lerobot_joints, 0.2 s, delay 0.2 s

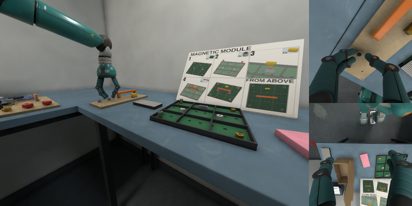R joints 144 77 -63 129 137 -101 2, 290 -150 1085, 0 0 -100, 0 100 0, 126, tips 0 -75 146, 12 74 147, -12 74 147. L joints 102 101 -86 87 -76 77 -51, 485 525 838, 0 0 -100, 53 -85 0, 21, tips 0 19 146, 12 -19 146, -12 -19 147. Torso joints 371. Base. Head 33 16. Camera 172 50 941, 81 52 -27, 54 -84 0
{"right_j1.pos": 144.1, "right_j2.pos": 76.8, "right_j3.pos": -62.6, "right_j4.pos": 128.8, "right_j5.pos": 136.7, "right_j6.pos": -101.2, "right_j7.pos": 2.4, "right_grip.pos": 100, "right_thumb_x.pos": 0.0, "right_thumb_y.pos": -74.9, "right_thumb_z.pos": 145.6, "right_index_x.pos": 11.5, "right_index_y.pos": 73.6, "right_index_z.pos": 146.7, "right_middle_x.pos": -11.5, "right_middle_y.pos": 73.6, "right_middle_z.pos": 146.7, "left_j1.pos": 101.7, "left_j2.pos": 101.3, "left_j3.pos": -86.2, "left_j4.pos": 87.1, "left_j5.pos": -75.7, "left_j6.pos": 76.6, "left_j7.pos": -50.6, "left_grip.pos": 17, "left_thumb_x.pos": 0.0, "left_thumb_y.pos": 19.2, "left_thumb_z.pos": 145.7, "left_index_x.pos": 11.5, "left_index_y.pos": -19.2, "left_index_z.pos": 146.4, "left_middle_x.pos": -11.5, "left_middle_y.pos": -19.1, "left_middle_z.pos": 146.7, "t1.pos": 371.2, "forward.pos": 0.0, "left.pos": 0.0, "turn_left.pos": 0.0, "pan.pos": 32.6, "tilt.pos": 15.6}

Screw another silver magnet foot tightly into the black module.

{"right_j1.pos": 144.1, "right_j2.pos": 76.7, "right_j3.pos": -62.7, "right_j4.pos": 128.8, "right_j5.pos": 136.7, "right_j6.pos": -101.2, "right_j7.pos": 2.4, "right_grip.pos": 100, "right_thumb_x.pos": 0.0, "right_thumb_y.pos": -74.9, "right_thumb_z.pos": 145.6, "right_index_x.pos": 11.5, "right_index_y.pos": 73.6, "right_index_z.pos": 146.8, "right_middle_x.pos": -11.5, "right_middle_y.pos": 73.6, "right_middle_z.pos": 146.8, "left_j1.pos": 100.4, "left_j2.pos": 100.7, "left_j3.pos": -86.6, "left_j4.pos": 86.9, "left_j5.pos": -75.8, "left_j6.pos": 74.7, "left_j7.pos": -50.6, "left_grip.pos": 17, "left_thumb_x.pos": 0.0, "left_thumb_y.pos": 19.2, "left_thumb_z.pos": 145.8, "left_index_x.pos": 11.5, "left_index_y.pos": -18.9, "left_index_z.pos": 146.3, "left_middle_x.pos": -11.5, "left_middle_y.pos": -19.3, "left_middle_z.pos": 146.9, "t1.pos": 371.2, "forward.pos": 0.0, "left.pos": 0.1, "turn_left.pos": 0.0, "pan.pos": 32.4, "tilt.pos": 15.6}
